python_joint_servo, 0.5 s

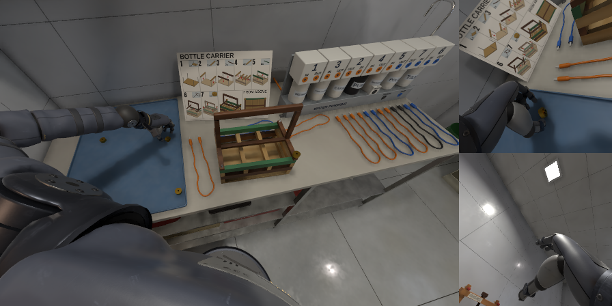R joints 137 20 -66 101 22 -77 69, 418 18 907, 98 20 -2, 1 5 100, 96, tips 15 -12 123, 21 106 124, 4 106 125, -13 107 122, -28 104 102. L joints 20 84 -52 97 63 -24 15, 467 498 46, 1 9 -100, -99 16 0, 25, tips 15 -20 124, 15 -75 125, 6 -43 74, -10 -41 66, -22 -39 59. Torso joints 742. Base. Head 25 55. Camera 116 30 643, 52 24 -82, 42 -91 0
right.servo_j([2.395, 0.346, -1.159, 1.760, 0.388, -1.344, 1.212])
right.gripper.move(0.096)
right.move_thumb(0.015, -0.012, 0.123)
right.move_index(0.021, 0.106, 0.124)
right.move_middle(0.004, 0.106, 0.125)
right.move_ring(-0.013, 0.107, 0.122)
right.move_little(-0.028, 0.104, 0.102)
left.servo_j([0.356, 1.466, -0.904, 1.686, 1.097, -0.419, 0.265])
left.gripper.move(0.025)
left.move_thumb(0.015, -0.020, 0.124)
left.move_index(0.015, -0.075, 0.125)
left.move_middle(0.006, -0.043, 0.074)
left.move_ring(-0.010, -0.041, 0.066)
left.move_little(-0.022, -0.039, 0.059)
torso.move(0.742)
base.move(0.000, 0.000, 0.000)
head.move(0.429, 0.961)

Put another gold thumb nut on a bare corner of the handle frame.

right.servo_j([2.394, 0.346, -1.160, 1.763, 0.386, -1.346, 1.213])
left.servo_j([0.301, 1.389, -0.781, 1.388, 2.154, -0.576, -0.606])
left.move_thumb(0.015, -0.019, 0.124)
left.move_ring(-0.010, -0.041, 0.065)
left.move_little(-0.021, -0.040, 0.059)
torso.move(0.743)
head.move(0.431, 0.959)
